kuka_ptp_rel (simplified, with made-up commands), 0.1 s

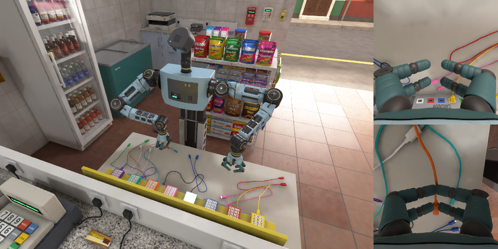R joints 55 40 -103 129 46 -82 -72, 244 -91 50, 0 0 -100, -98 21 0, 0, tips 19 -5 106, 19 6 106, -19 11 106, -19 -11 106. L joints 37 95 -70 123 74 -60 -59, 314 389 95, 0 0 -100, 5 100 0, 16, tips 19 16 109, 19 -16 109, -19 -16 109, -19 16 109. Torso joints 783. Base. Camera 1125 406 1013, -75 -28 -61, -35 94 0

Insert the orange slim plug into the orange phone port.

R: PTP_REL {A1 0.16, A2 -5.07, A3 3.17, A4 -2.17, A5 2.39, A6 -3.65, A7 5.77}
L: PTP_REL {A1 0.00, A2 0.04, A3 -0.01, A4 0.07, A5 -0.03, A6 0.01, A7 0.05}
L: GRIP(15.8)
